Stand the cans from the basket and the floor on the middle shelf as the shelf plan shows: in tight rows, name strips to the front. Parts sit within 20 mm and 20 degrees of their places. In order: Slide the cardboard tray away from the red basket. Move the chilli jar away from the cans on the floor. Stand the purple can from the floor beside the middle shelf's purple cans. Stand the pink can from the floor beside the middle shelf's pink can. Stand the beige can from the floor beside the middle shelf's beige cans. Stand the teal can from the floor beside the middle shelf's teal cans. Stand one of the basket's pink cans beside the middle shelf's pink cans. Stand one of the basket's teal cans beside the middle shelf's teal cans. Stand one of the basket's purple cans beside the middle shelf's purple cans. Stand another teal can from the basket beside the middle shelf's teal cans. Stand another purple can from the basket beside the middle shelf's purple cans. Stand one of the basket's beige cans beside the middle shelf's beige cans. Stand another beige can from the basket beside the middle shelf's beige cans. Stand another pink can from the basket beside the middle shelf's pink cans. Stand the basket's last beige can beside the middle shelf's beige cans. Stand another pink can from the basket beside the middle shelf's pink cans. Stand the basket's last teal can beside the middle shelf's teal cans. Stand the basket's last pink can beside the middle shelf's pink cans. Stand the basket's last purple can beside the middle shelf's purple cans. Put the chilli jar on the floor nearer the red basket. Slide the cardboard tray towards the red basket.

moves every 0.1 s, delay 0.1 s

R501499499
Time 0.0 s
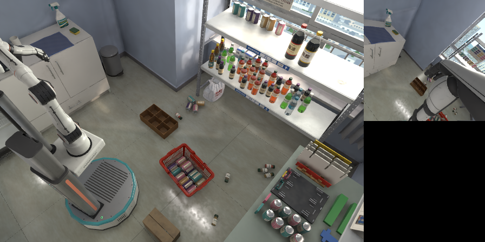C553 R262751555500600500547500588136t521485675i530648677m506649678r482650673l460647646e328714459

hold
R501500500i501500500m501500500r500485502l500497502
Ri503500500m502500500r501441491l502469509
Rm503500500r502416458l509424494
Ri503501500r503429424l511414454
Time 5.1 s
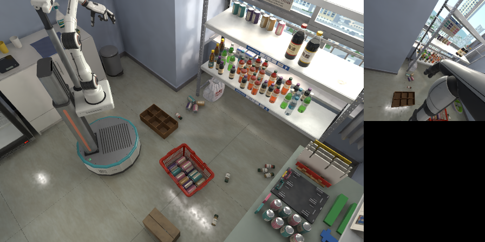C553 R345762695500600500595500532136t521484675i534649677m509649678r486557594l469556585e327726579

R501521499e500520500
R501520499e500520500
R501518499e500520501
R500519499e500520501
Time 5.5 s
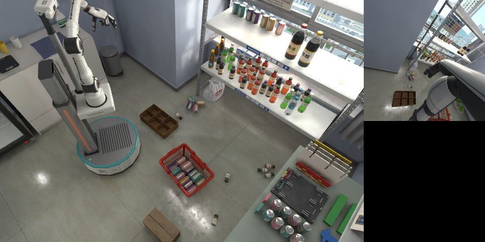C553 R345772695500600500595500532136t521484675i534649677m509649678r486557594l469556585e327735579

R500520499e500520500
R500519499e500520500
R501519499e500520500
R501519499e500520500
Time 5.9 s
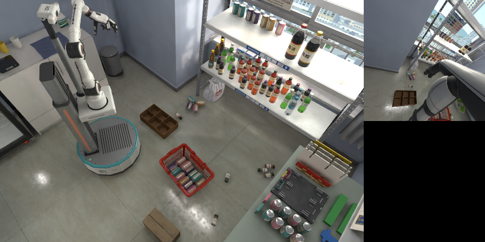C553 R345781695500600500595500532136t521484675i534649677m509649678r486557594l469556585e327743579

R501519499e500520500
R500518499e500520501
R500518499e500520501
R501520498e500520500
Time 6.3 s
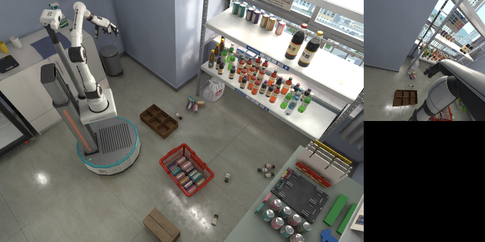C553 R345790695500600500595500532136t521484675i534649677m509649678r486557594l469556585e327752579

R501520498e500520500
R501519499e500520501
R500520499e500520501
R500520499e500520501
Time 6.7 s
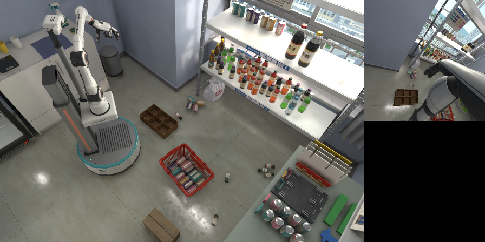C553 R345799695500600500595500532136t521484675i534649677m509649678r486557594l469556585e327761579

R500520499e500520500
R501518499e500520501
R501519499e500521501
R501519499e500521501
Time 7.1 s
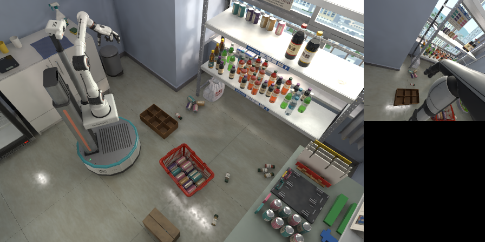C553 R345808695500600500595500532136t521484675i534649677m509649678r486557594l469556585e327770579

R500521499e500521500
R500520499e500520500
R500520499e500520500
R501519499e500520501
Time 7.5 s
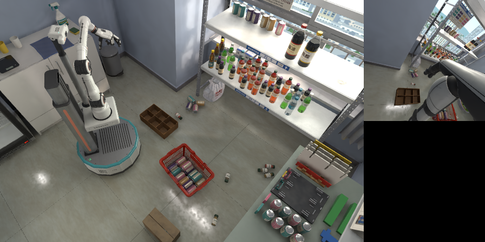C553 R345817695500600500595500532136t521484675i534649677m509649678r486557594l469556585e327779579

R501520499e500521501
R500519499e500521501
R500520499e500521501
R500517499e500520501
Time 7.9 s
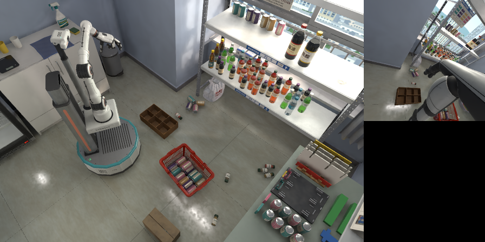C553 R345826695500600500595500532136t521484675i534649677m509649678r486557594l469556585e327788579

R501514499e500520502
R501511499e500516502
R500507499e500509501
R500503499
